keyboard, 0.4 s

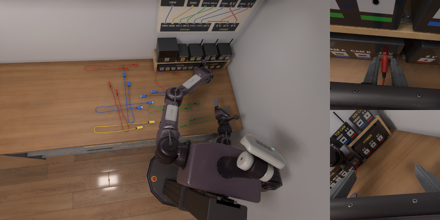R 522 1060 427, 12 27 96, 81 53 -25, 110. L 381 1106 717, -8 71 70, 99 0 12, 21. Base. Camera 1149, 12 94 32, 99 -12 0

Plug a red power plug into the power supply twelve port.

L> a1 s1
